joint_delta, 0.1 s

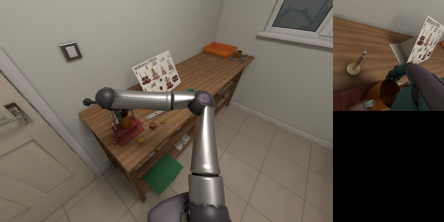R joints 17 64 95 91 -100 94 87, 561 230 146, -1 -1 -100, 97 -25 -1, 64, tips 15 6 125, 24 87 126, 6 85 125, -10 41 57, -22 41 51. Torso joints 619. Base. Camera 23 133 650, 70 -19 -68, -26 -97 0

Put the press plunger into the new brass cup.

R500500500500500500500519t500491500i500509500m500511500r500499505l500498505 B500500500
